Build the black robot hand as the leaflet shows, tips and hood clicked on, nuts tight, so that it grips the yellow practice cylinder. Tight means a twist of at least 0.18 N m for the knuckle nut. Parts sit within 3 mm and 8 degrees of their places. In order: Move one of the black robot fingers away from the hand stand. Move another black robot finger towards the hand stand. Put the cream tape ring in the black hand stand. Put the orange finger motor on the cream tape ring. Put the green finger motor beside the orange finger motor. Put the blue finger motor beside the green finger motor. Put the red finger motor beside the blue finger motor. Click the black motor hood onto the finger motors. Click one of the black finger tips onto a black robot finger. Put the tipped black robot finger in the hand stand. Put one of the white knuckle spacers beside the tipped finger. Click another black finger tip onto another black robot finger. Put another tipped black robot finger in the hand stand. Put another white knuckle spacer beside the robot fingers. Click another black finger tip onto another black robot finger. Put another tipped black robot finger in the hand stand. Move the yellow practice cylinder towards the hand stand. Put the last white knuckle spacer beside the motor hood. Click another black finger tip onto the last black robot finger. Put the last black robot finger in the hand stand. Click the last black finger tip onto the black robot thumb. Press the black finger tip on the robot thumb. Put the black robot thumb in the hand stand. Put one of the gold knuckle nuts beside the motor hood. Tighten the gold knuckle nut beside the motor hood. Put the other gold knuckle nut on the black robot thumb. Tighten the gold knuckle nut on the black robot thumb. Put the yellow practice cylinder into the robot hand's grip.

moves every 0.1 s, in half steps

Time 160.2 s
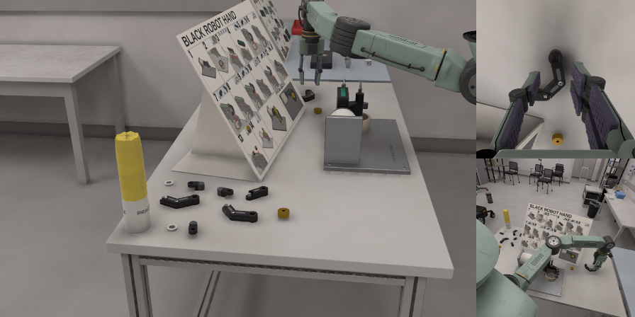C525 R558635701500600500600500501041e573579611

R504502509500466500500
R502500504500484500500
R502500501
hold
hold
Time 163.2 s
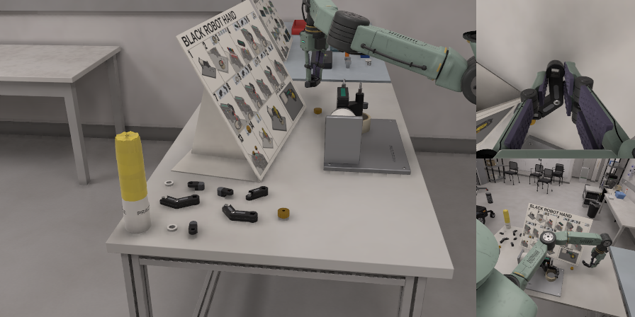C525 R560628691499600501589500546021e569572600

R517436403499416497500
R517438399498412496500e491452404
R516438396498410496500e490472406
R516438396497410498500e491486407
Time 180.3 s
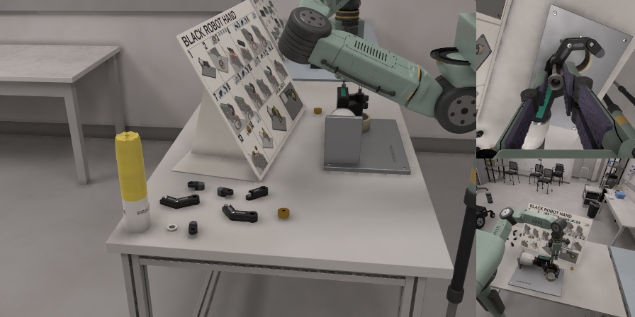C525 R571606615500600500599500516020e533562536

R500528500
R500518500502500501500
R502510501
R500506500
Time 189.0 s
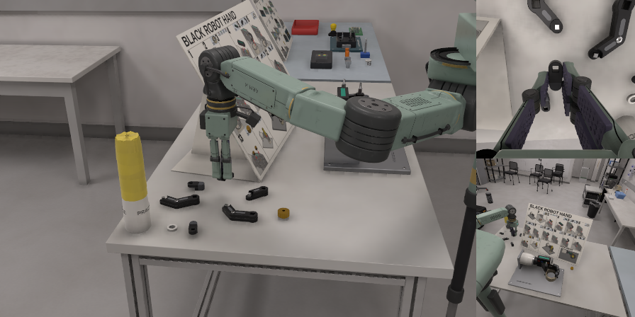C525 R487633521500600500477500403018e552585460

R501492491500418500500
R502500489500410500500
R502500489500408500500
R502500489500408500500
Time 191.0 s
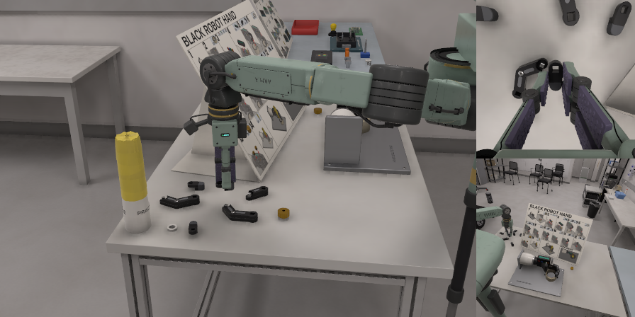C525 R489634510500600500492500600018e561569456

R500510493502408501500
R500508493500406500500e503496499
R502508492500410500500e502514492
R501508494500418500500e501510494
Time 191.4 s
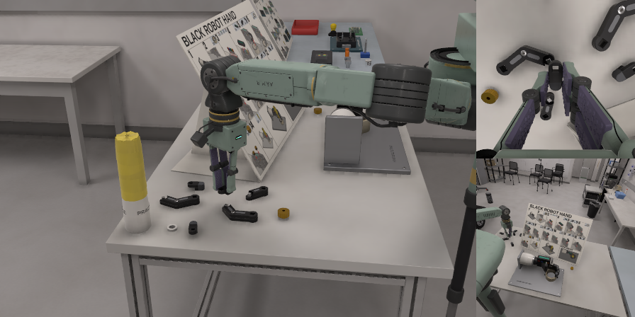C525 R489636508499600500426500567018e562569456

R501506494500430500500
R499504497500448500500
R501504498500468500500
R500502500500484500500
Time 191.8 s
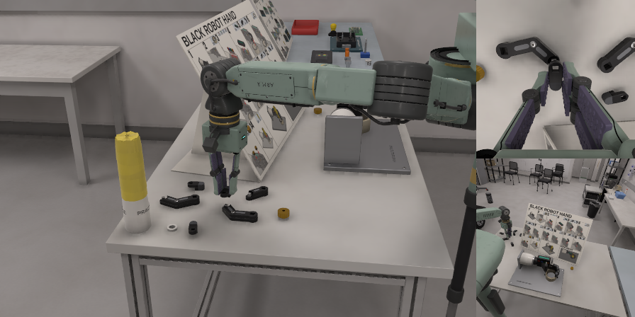C525 R489637508500600500407500538018e563567456

R500500500
hold
hold
R502504501
R502510501
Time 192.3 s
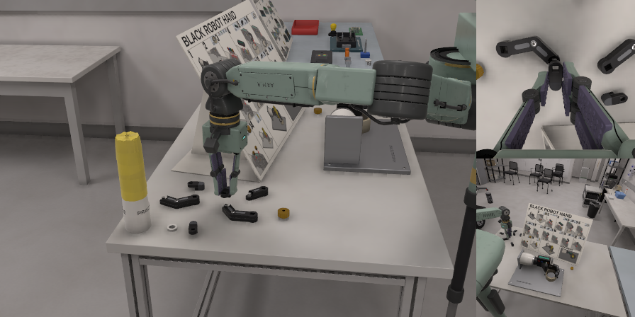C525 R489637508500600500407500537018e563567456

R502518501
R503524502501500498500
R502526501
R500524500
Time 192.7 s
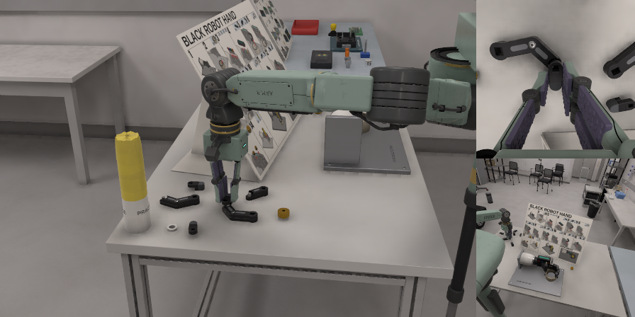C525 R490642508500600500407500537018e562569456

R500520500
R500518500
R500520500
R501518498
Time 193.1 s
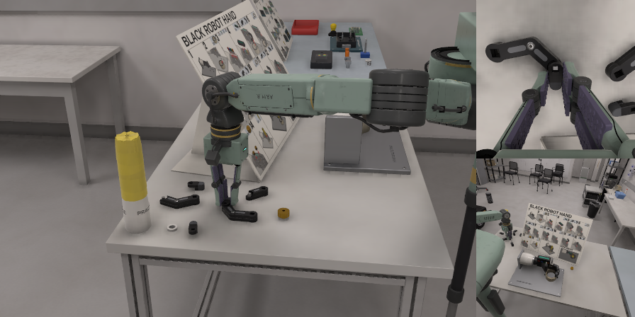C525 R490644508500600500407500537018e562570455

hold
hold
hold
R500504500
R502496501
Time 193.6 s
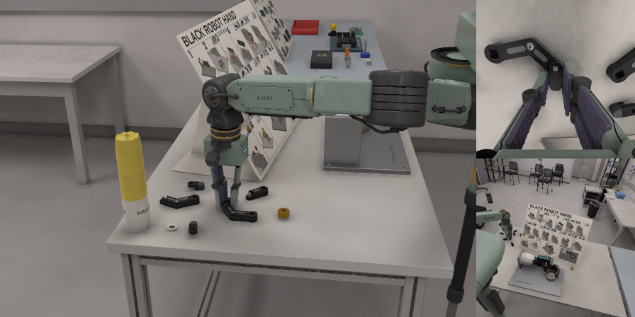C525 R490645508500600500407500537018e562571455

R502486501
R501480498
R499486497
hold
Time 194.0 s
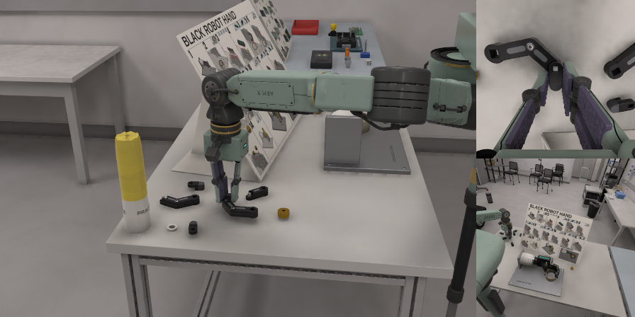C525 R490642508500600500407500537018e563569455

R499500502
hold
hold
hold
R500506500
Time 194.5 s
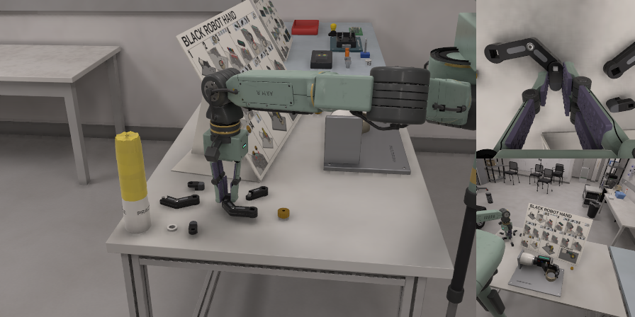C525 R490642508500600500407500537018e562569456

R501510498
R501512498
R500512500500498500514
R502508501500498500510
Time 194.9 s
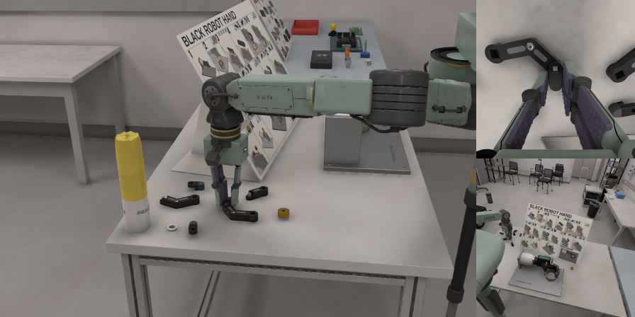C525 R490644508500600500407500536020e562570455

hold
hold
hold
hold
R498490499
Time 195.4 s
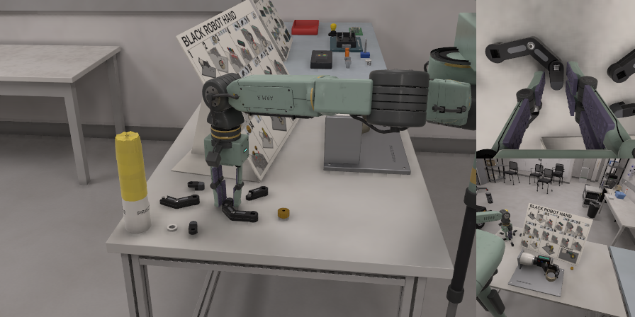C525 R490645508500600500407500536028e562570455

R498478499500502500500
R502464497500510500500
R506460494500520500512
R510464487500540500500
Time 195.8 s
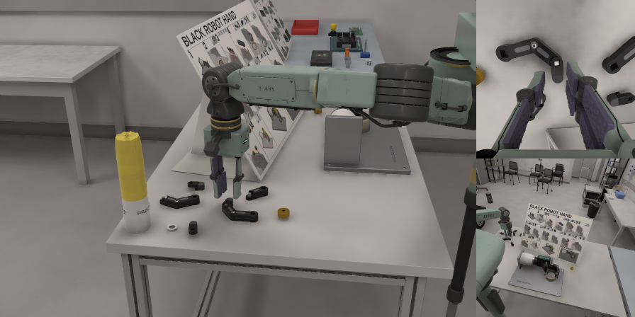C525 R490638507500600500410500543029e564568455

R514474480500560500500
R517490475500578500500
R519500472500590500500
R520504470500594500500
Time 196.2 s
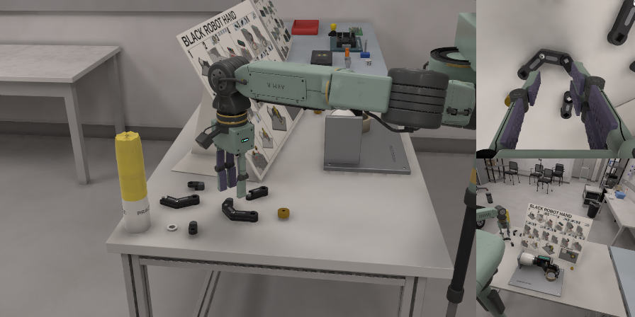C525 R494635502500600500447500585040e569570451

R520506470500592500500
R516506472499584502500
R516504477500574500500e520526481
R512502484500554500500
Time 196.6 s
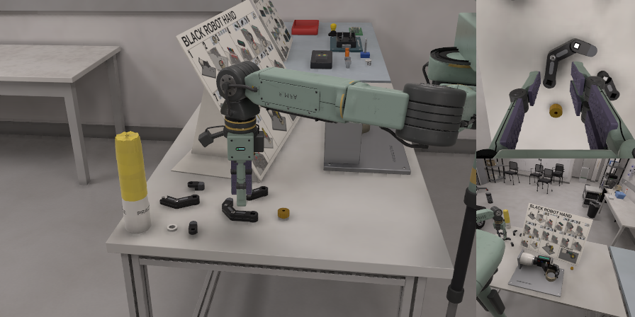C525 R498635496499600500507500600040e574575446

R506502490500534500500
R503500495498516499500
hold
hold
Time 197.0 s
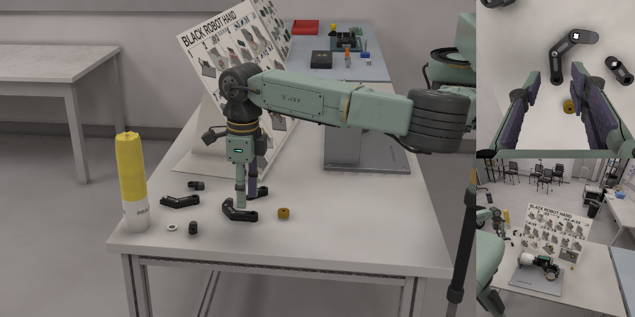C525 R499636495500600500523500597040e575576445

hold
R499512502500498500500
R499524502500496500500
R499536502500496500500
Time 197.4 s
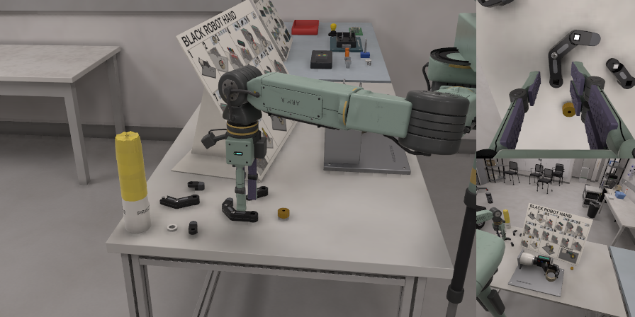C525 R499637495500600500522500598040e574577445

R500544500
R500538500
R500526500
R500512500
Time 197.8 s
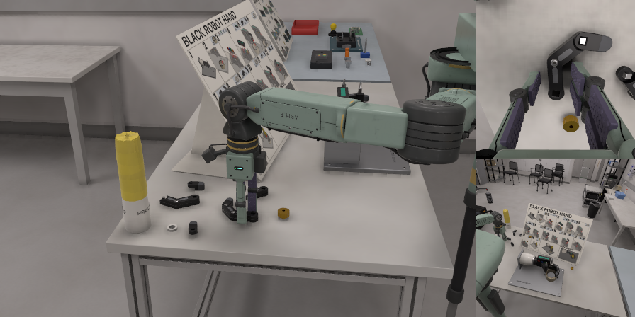C525 R499646495500600500521500598040e574581445

R500504500
hold
R500500500500498500460
hold
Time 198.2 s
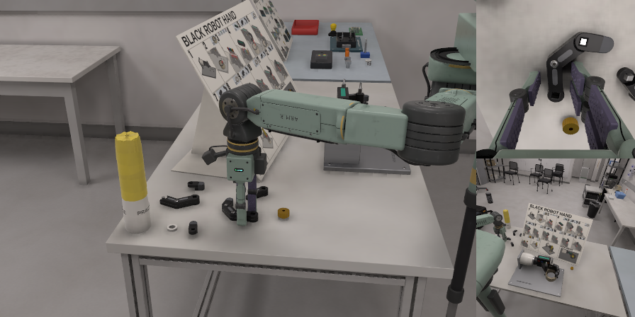C525 R499646495500600500520500598040e574581445

R500500500500500500500
hold
hold
hold
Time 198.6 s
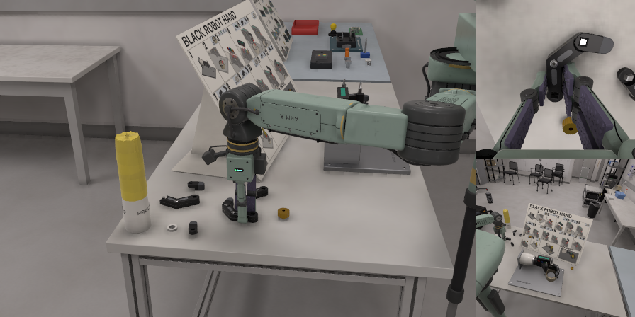C525 R499646495500600500520500598021e574581445

hold
hold
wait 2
R500490500
R500478500
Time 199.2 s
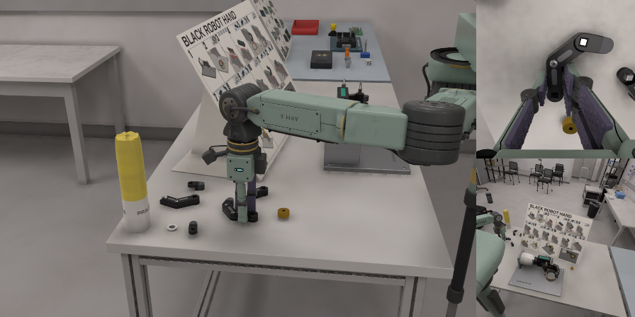C525 R499646495500600500520500598020e574581445

R503462506500502500500
R510448515500506500500
R521440535500516500500
R534438557500526500500
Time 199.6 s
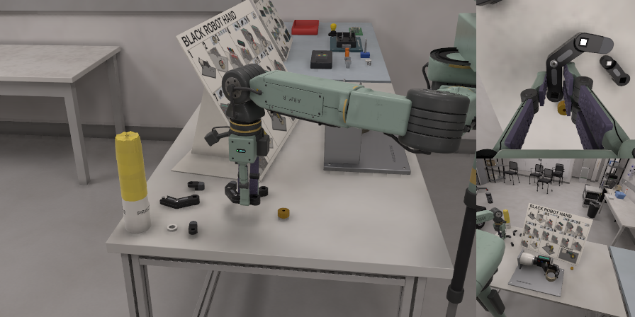C525 R501635499499600500526500597020e574576446

R549446579500534500500
R558452596501540498500
R562454605501544498500
R564454606501546498500
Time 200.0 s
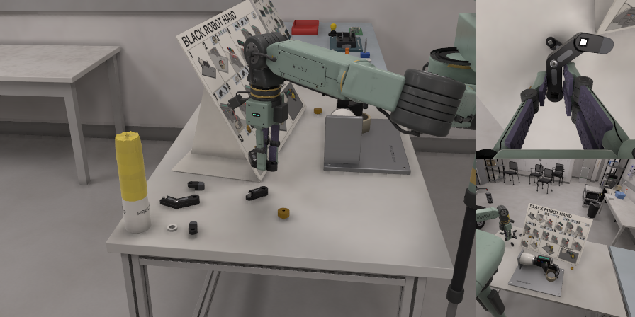C525 R512624518499600500552501585020e571569449

R564456606501546498500
R562456605501544498500
R564456606501544498500
R565454607501546498500
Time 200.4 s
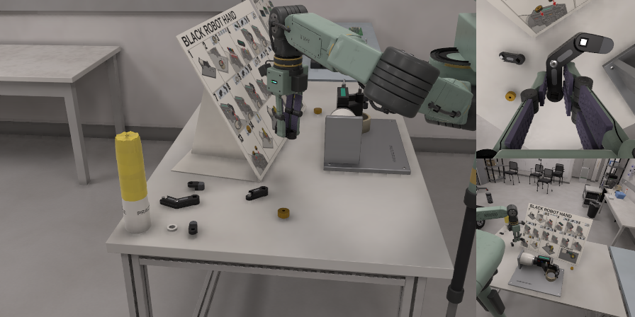C525 R526614541499600500578501563020e562563459

R564456606501546498500
R564456606501546498500
R562456605500544500500e437488586
R564454606501544498500e426506600
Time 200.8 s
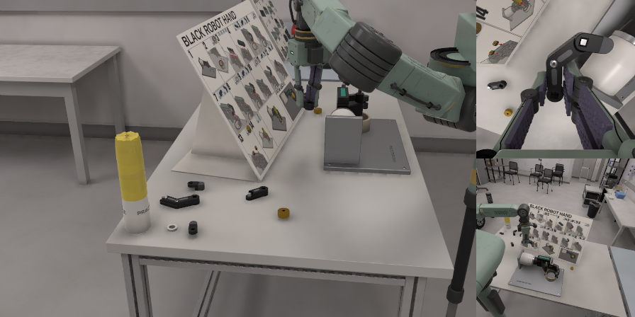C525 R540605564499600499594501533020e550558475

R564458606501544498500e438496607
R564464606501546498500
R565476607502544501500
R565490607502544501500e459510627
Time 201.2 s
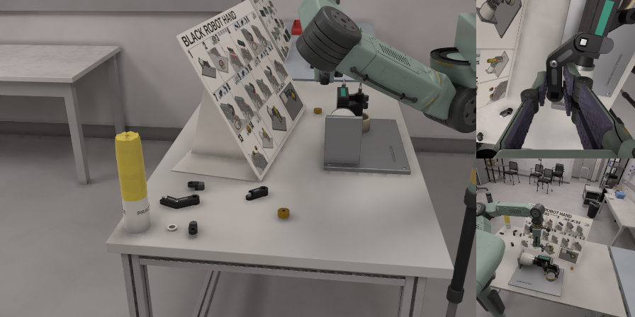C525 R554597587500600499600500500020e539554500

R563508608503544499500e462526633
R563520608501544498500e479518629
R558522596502540501500
R550520582502534501500
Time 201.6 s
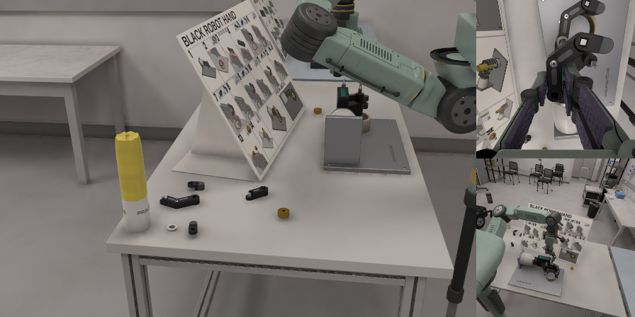C525 R567600609500600499595500468020e534558528

R535514559503524499500
R520510537503514499500
R509504517
R500502504500502500500
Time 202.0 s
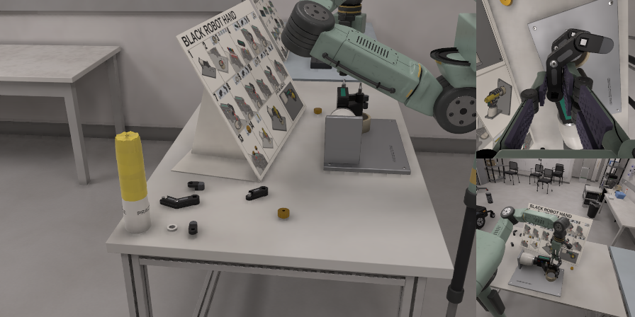C525 R573602619500600500590500456020e535558539

hold
R498500499
hold
R501504498500498500500
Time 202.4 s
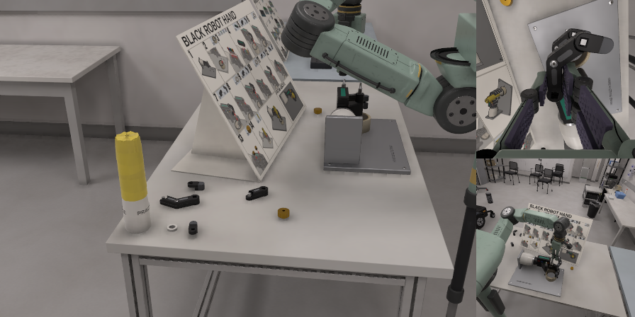C525 R573602619500600500590500456020e535559539

R504508498500496500500
R504518498502496501500
R504526498503496499500
R503530499501498498500
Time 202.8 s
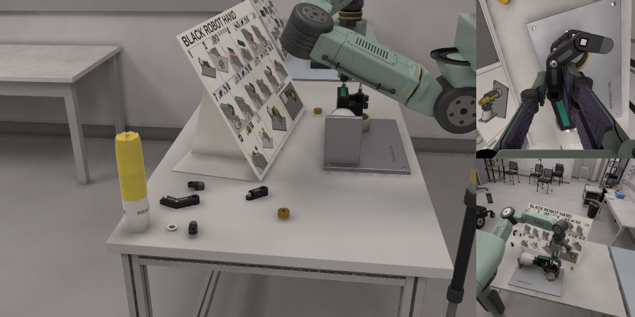C525 R573607618500600501591500459020e534560538

R500528500
R500520500
R500512500
hold
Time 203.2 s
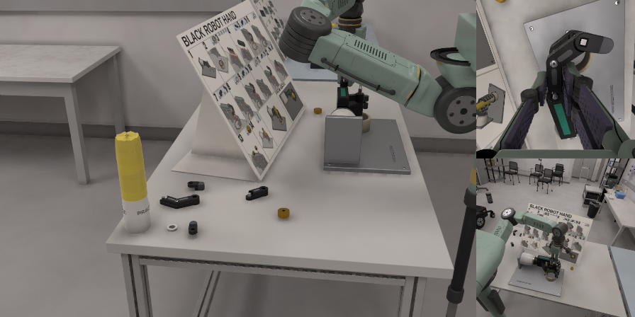C525 R574610618500600501591500459020e533561538

hold
hold
R500520500
R500538500
R500538500
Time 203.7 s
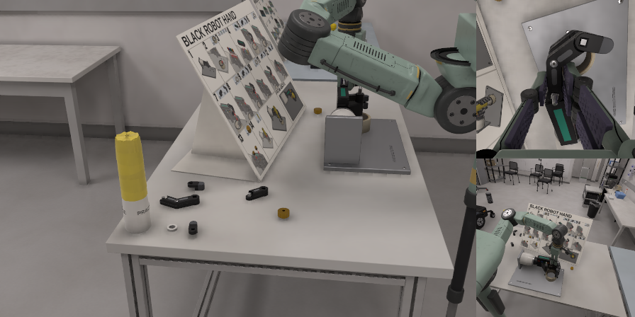C525 R574613618500600500591500459020e533563538

R500526500
R500514500
R500506500
hold
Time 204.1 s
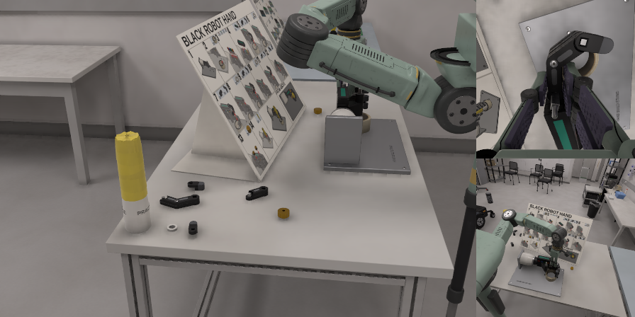C525 R574618618500600501591500459020e532565538

hold
hold
R500500500500500500514
R500500500500500500510
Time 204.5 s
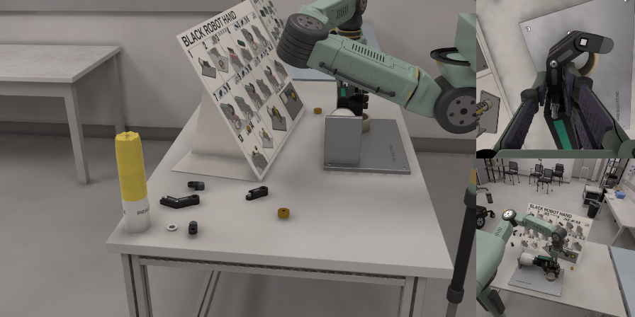C525 R574618618500600501591500459020e532565538

hold
hold
hold
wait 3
R500492500
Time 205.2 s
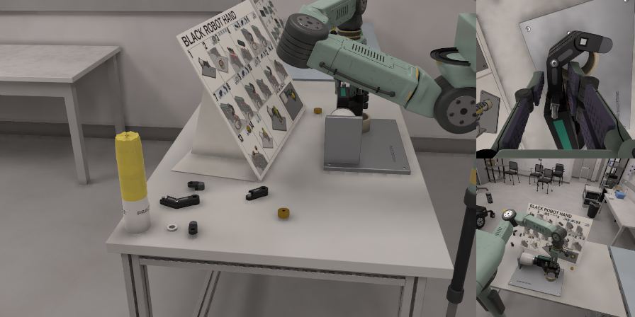C525 R574618618500600501591500459030e532565538

R500480500
R498462499
R498446499500498500500
R498426499501494503500
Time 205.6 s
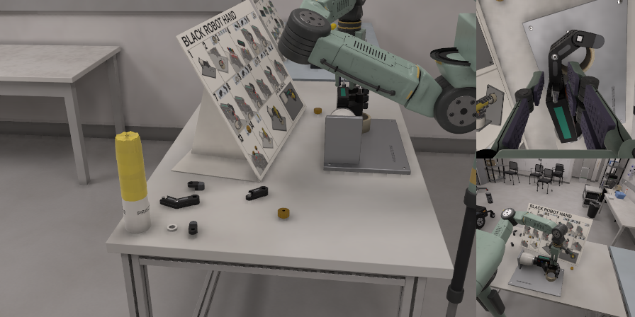C525 R573610618500600501591500459030e533561537

R495418493501490503540
R483424477502484504540
R468438459503478506540
R450460434503474506540
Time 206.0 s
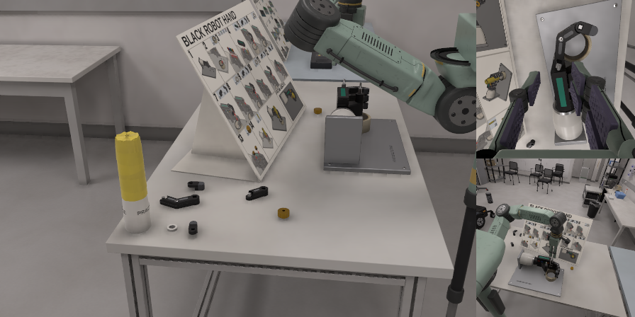C525 R570594613496600503595504470045e537553531

R437480417505472507540
R427492407505470507500e499514386
R425498401505470507500e503522386
R424502400505472507500
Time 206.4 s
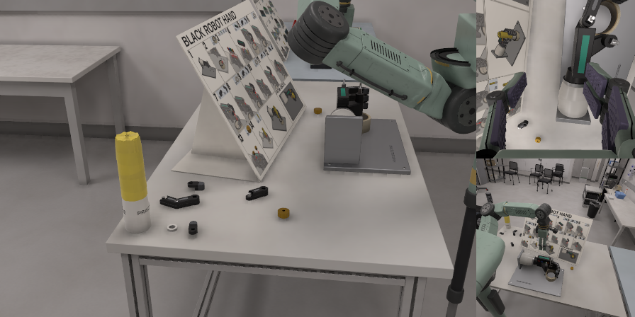C525 R555591594490599506599510492080e537555507

R422502399507470508500
R424502400507470508500
R424500403506472506500
R422500399508472507500e546530397
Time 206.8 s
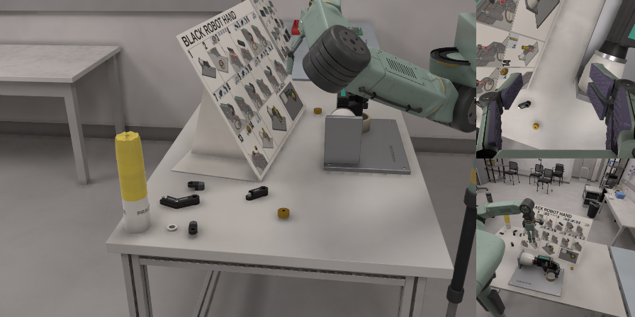C525 R539592572483598509598515514085e543562482

R422500399508470507500e563514398
R424500400508470507500e563516411
R422500399508470507500e559524421
R421502401510472506500e570510427
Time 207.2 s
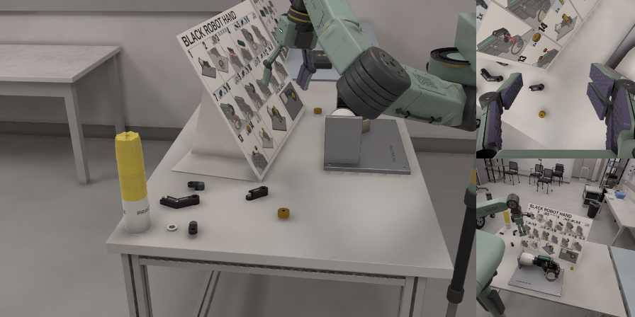C525 R522592550477597511591518536085e556567462

R421502401510472506500e567510437
R420498407510472506500
R413500411512472507500
R409502417512472507500
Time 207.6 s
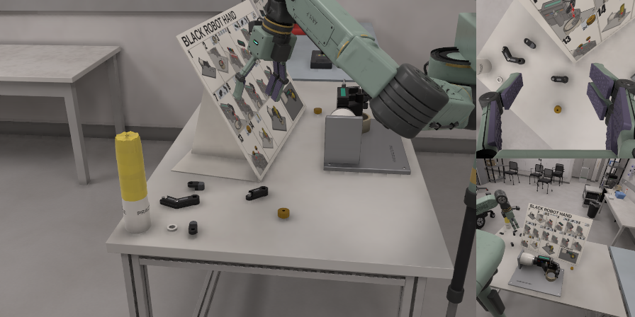C525 R506592532471595514582517554085e567572452

R405500420513472505500
R400500421513472505500
R401500424513472505500
R398500425513472505500
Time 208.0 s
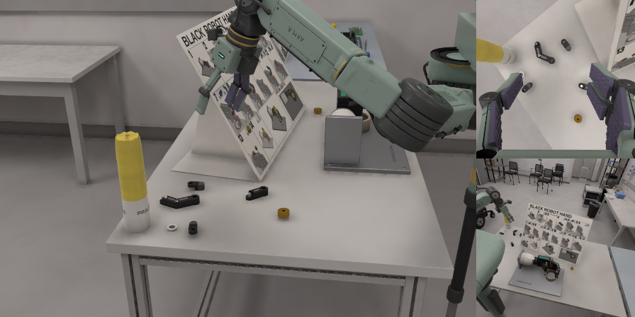C525 R483592511465592517567512573085e567576450

R400500426515474506500
R400500426515474506500
R400500426515472506500
R408500435513476505500
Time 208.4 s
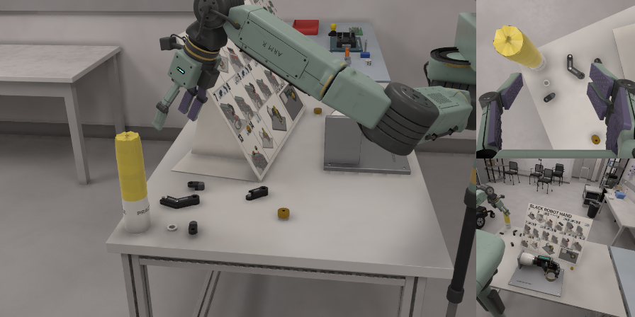C525 R465592497459589519553506585085e562578453

R424502447511480504500
R447500465507486504500
R467500481504492505500
R483498493
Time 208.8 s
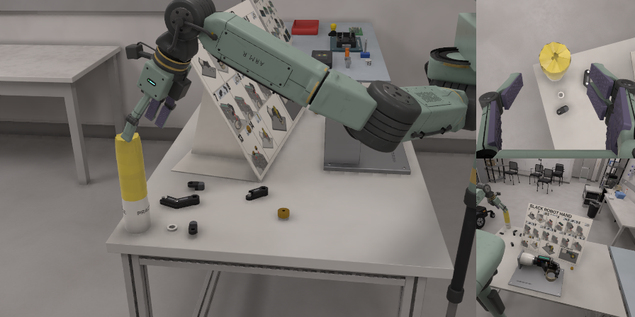C525 R450592485455587521541500591085e557579456

R494500499500498500500
hold
hold
R495506504
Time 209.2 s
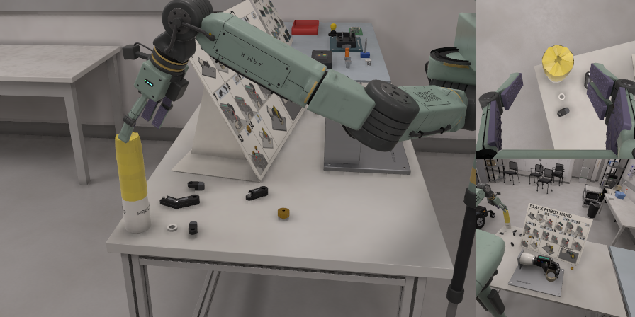C525 R449592485455587521540499592085e557578457

R492512507499500502500
R485524510
R480534514
R478540515
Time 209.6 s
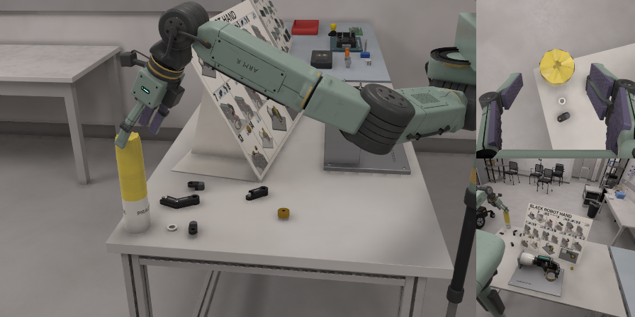C525 R447596487454587520540500592085e555581458

R476542514
R478540510
R481536510
R486526508
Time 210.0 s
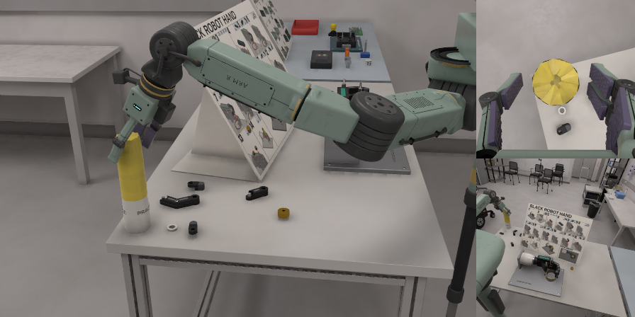C525 R442605490454587520540500592085e552585460

R491516504
hold
hold
R500500500500500500460
